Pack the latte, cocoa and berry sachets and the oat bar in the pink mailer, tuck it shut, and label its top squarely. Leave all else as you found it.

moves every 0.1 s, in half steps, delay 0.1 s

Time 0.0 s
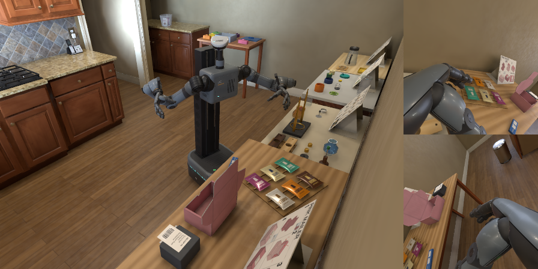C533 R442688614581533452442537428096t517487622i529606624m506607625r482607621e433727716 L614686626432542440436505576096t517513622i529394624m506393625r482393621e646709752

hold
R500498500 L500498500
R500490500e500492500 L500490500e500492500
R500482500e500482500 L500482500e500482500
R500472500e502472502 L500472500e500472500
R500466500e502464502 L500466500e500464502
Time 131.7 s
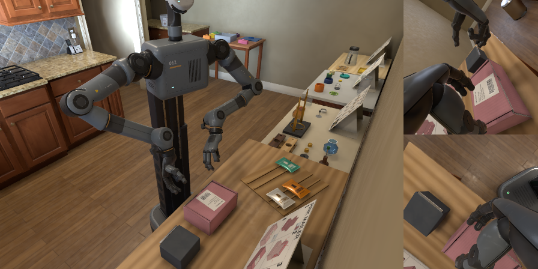C533 R474696451567546442455588518059t517509624i527585625m506585625r487540566e386604458 L510696486525594477548509587060t517492624i527416625m506415624r487460566e567644587

hold
hold
hold
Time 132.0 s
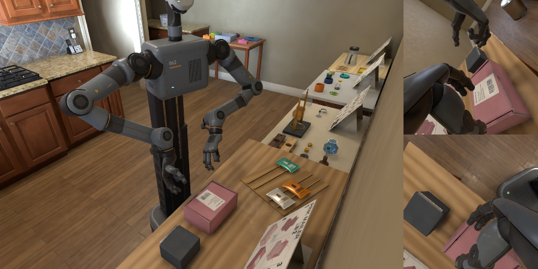C533 R474696451567546442455588518059t517509624i527585625m506585625r487540566e386604458 L510696486525594477548508587060t517492624i527416625m506415624r487460566e567644587

done
